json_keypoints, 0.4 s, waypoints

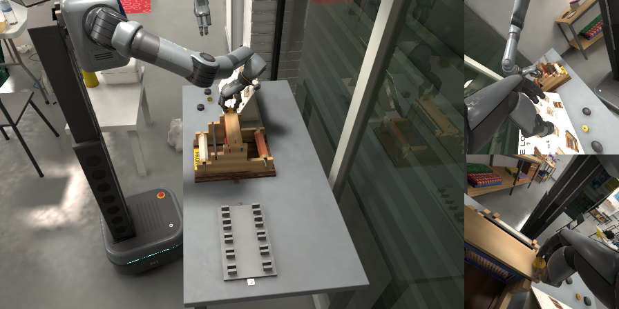R 492 -166 209, 1 0 -100, -95 32 -1, 17, tips 15 30 123, 25 65 125, 6 62 123, -13 41 60. L 513 238 390, 7 -8 -99, 16 98 -7, 52, tips 17 -12 124, 27 -81 125, 6 -81 125, -13 -40 66. Base. Camera 43 -1276 1105, 27 66 -70, 93 -38 0
{"right": {"points": [491.7, -165.8, 329.1, 509.7, -172.0, 209.2, 474.9, -160.2, 209.0], "thumb": [14.9, 30.2, 122.8], "index": [25.2, 65.4, 124.6], "middle": [5.6, 61.6, 123.0], "ring": [-13.3, 40.5, 60.2]}, "left": {"points": [504.5, 247.6, 509.3, 518.7, 273.2, 387.5, 507.3, 202.2, 392.6], "thumb": [16.8, -12.5, 123.7], "index": [26.7, -81.2, 124.7], "middle": [5.6, -80.9, 124.7], "ring": [-13.1, -40.2, 66.2]}, "base": [0.0, 0.0, 0.000]}

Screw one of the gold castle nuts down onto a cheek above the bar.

{"right": {"points": [490.2, -167.4, 329.1, 494.5, -177.6, 209.1, 486.7, -156.8, 209.1], "thumb": [19.4, 41.6, 120.4], "index": [24.2, 57.7, 122.8], "middle": [5.6, 60.3, 123.0], "ring": [-13.3, 41.5, 56.9]}, "left": {"points": [503.3, 247.9, 510.1, 517.9, 272.4, 388.1, 506.5, 201.7, 393.7], "thumb": [16.7, -12.6, 123.7], "index": [26.7, -81.4, 124.7], "middle": [5.6, -80.8, 124.7], "ring": [-13.4, -40.2, 65.6]}, "base": [-0.1, 0.0, 0.001]}
